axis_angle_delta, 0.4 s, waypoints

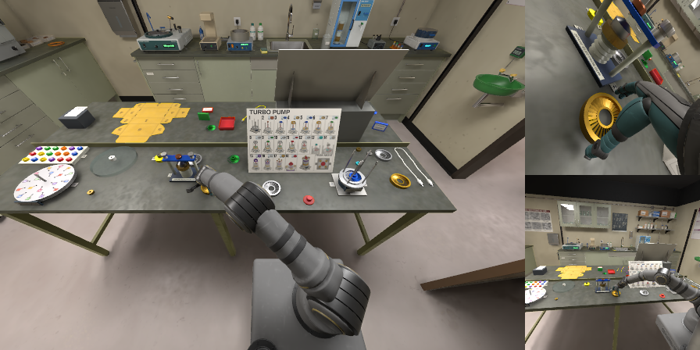R 515 412 19, 2 1 -100, 94 35 2, 81, tips 13 -17 99, 18 96 100, 4 97 102. Base. Head 0 50. Camera 17 160 688, 64 0 -77, 0 -100 0

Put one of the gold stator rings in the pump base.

position: 0.0 0.0 -0.6; thumb: 0.0 0.0 0.0; index: 0.1 0.0 0.0; middle: 0.0 0.0 0.0
base: 0.0 0.0 0.0
